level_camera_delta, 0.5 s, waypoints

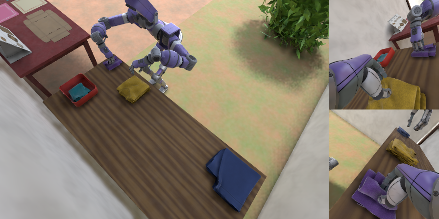R -405 1158 1047, -2 100 2, 70 3 -71, 18, tips 15 29 124, 21 63 126, 4 62 125, -12 62 121. L -152 1004 818, -21 98 -2, 97 21 11, 32, tips 15 -24 124, 21 -70 125, 4 -71 125, -12 -71 122. Base. Camera 1196, 5 89 44, 100 -6 0

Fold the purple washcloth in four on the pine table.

R498499503507500507510t500498500i499508499m500509500r500505500 L500500500500500500499t500501500i500500500m500500500r500500500 B500500500
